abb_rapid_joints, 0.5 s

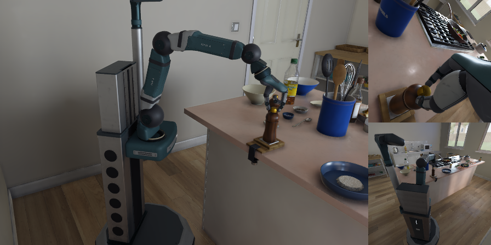R joints 9 5 93 45 0, 593 -68 164, 0 0 -100, 99 -15 0, 14, tips 16 25 124, 15 65 126, 7 44 70. Torso joints 481. Base. Camera 457 -1208 578, -18 90 -41, 98 20 2
MoveAbsJ [8.9,5.0,93.0,44.8,0.0], vmax, fine, tool0;
g_MoveTo 14.2;
Set_thumb [16.5,25.2,124.3];
Set_index [14.9,64.7,125.5];
Set_middle [6.6,43.9,70.0];
Set_torso [481.0];
Set_base [0.0,0.0,0.0];

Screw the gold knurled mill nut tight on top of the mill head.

MoveAbsJ [8.9,5.0,93.0,44.9,0.0], vmax, fine, tool0;
g_MoveTo 2.0;
Set_thumb [0.6,34.7,124.5];
Set_index [29.6,56.6,125.8];
